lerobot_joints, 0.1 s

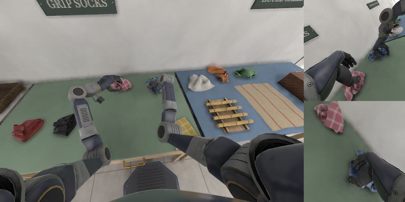R joints -26 47 39 58 -7 -62 -32, 670 -89 817, 6 2 -100, 93 37 7, 30, tips 15 22 124, 21 66 126, 4 68 125, -12 68 121, -28 70 109. L joints 5 29 11 88 52 -72 -53, 608 149 950, 43 -37 -82, -62 54 -57, 37, tips 15 -21 124, 21 -73 125, 4 -73 125, -12 -73 121, -28 -76 110. Torso joints 555. Base. Camera 107 -8 1409, 61 -7 -79, -12 -99 0
{"right_j1.pos": -25.8, "right_j2.pos": 47.1, "right_j3.pos": 38.6, "right_j4.pos": 58.3, "right_j5.pos": -6.8, "right_j6.pos": -61.6, "right_j7.pos": -32.2, "right_grip.pos": 32, "right_thumb_x.pos": 14.5, "right_thumb_y.pos": 21.6, "right_thumb_z.pos": 124.5, "right_index_x.pos": 21.2, "right_index_y.pos": 66.3, "right_index_z.pos": 125.6, "right_middle_x.pos": 3.8, "right_middle_y.pos": 67.6, "right_middle_z.pos": 125.2, "right_ring_x.pos": -12.2, "right_ring_y.pos": 68.3, "right_ring_z.pos": 121.5, "right_little_x.pos": -28.0, "right_little_y.pos": 70.3, "right_little_z.pos": 109.4, "left_j1.pos": 5.2, "left_j2.pos": 29.3, "left_j3.pos": 11.0, "left_j4.pos": 87.8, "left_j5.pos": 52.3, "left_j6.pos": -72.1, "left_j7.pos": -53.3, "left_grip.pos": 39, "left_thumb_x.pos": 14.9, "left_thumb_y.pos": -20.7, "left_thumb_z.pos": 124.2, "left_index_x.pos": 20.8, "left_index_y.pos": -73.3, "left_index_z.pos": 125.1, "left_middle_x.pos": 4.0, "left_middle_y.pos": -73.0, "left_middle_z.pos": 125.4, "left_ring_x.pos": -12.4, "left_ring_y.pos": -73.1, "left_ring_z.pos": 121.3, "left_little_x.pos": -27.5, "left_little_y.pos": -75.8, "left_little_z.pos": 109.6, "t1.pos": 554.9, "forward.pos": 0.0, "left.pos": 0.0, "turn_left.pos": 0.0}

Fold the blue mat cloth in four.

{"right_j1.pos": -25.7, "right_j2.pos": 46.8, "right_j3.pos": 38.8, "right_j4.pos": 57.5, "right_j5.pos": -6.0, "right_j6.pos": -59.7, "right_j7.pos": -32.7, "right_grip.pos": 20, "right_thumb_x.pos": 14.7, "right_thumb_y.pos": 27.6, "right_thumb_z.pos": 124.6, "right_index_x.pos": 21.2, "right_index_y.pos": 60.3, "right_index_z.pos": 125.6, "right_middle_x.pos": 3.8, "right_middle_y.pos": 62.6, "right_middle_z.pos": 125.2, "right_ring_x.pos": -12.2, "right_ring_y.pos": 63.3, "right_ring_z.pos": 121.5, "right_little_x.pos": -28.0, "right_little_y.pos": 65.3, "right_little_z.pos": 109.4, "left_j1.pos": 5.2, "left_j2.pos": 29.5, "left_j3.pos": 11.0, "left_j4.pos": 87.6, "left_j5.pos": 52.2, "left_j6.pos": -72.0, "left_j7.pos": -53.3, "left_grip.pos": 39, "left_thumb_x.pos": 15.0, "left_thumb_y.pos": -20.6, "left_thumb_z.pos": 124.2, "left_index_x.pos": 20.7, "left_index_y.pos": -73.3, "left_index_z.pos": 125.1, "left_middle_x.pos": 4.1, "left_middle_y.pos": -73.0, "left_middle_z.pos": 125.3, "left_ring_x.pos": -12.3, "left_ring_y.pos": -72.7, "left_ring_z.pos": 121.2, "left_little_x.pos": -27.5, "left_little_y.pos": -75.9, "left_little_z.pos": 109.6, "t1.pos": 554.6, "forward.pos": 0.0, "left.pos": 0.0, "turn_left.pos": 0.0}
